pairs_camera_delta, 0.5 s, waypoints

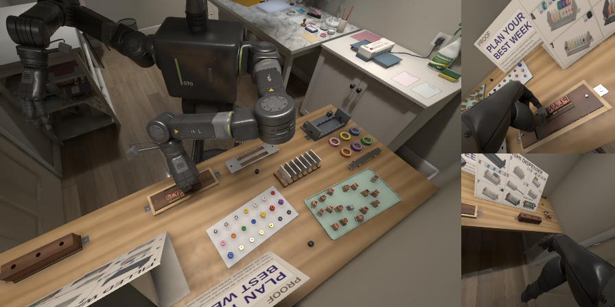R -549 -131 657, 0 59 81, -15 80 -58, 96, tips 15 -12 123, 21 106 124, 4 106 125, -13 107 122, -28 104 102. L -158 109 697, -6 49 87, -50 -77 40, 3, tips 16 -33 124, 16 -58 126, 7 -45 62, -10 -43 56, -22 -42 51. Base. Camera 694, 0 -59 -81

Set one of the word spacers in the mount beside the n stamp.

R: position x=+0 y=+0 z=+0 rotation rx=-0.2 ry=-0.1 rz=+0.0 thumb thumb_x=+0 thumb_y=+0 thumb_z=+0 index index_x=+0 index_y=+0 index_z=+0 ring ring_x=+0 ring_y=+0 ring_z=+0 | L: position x=+1 y=+15 z=+18 rotation rx=-0.2 ry=-1.4 rz=+0.4 grip=-3 thumb thumb_x=+1 thumb_y=-12 thumb_z=-3 index index_x=+2 index_y=+12 index_z=-4 middle middle_x=+0 middle_y=+0 middle_z=+0 ring ring_x=+0 ring_y=+1 ring_z=+0 little little_x=+1 little_y=+0 little_z=+0 | base forward=+0 left=+0 turn_left=+0.0
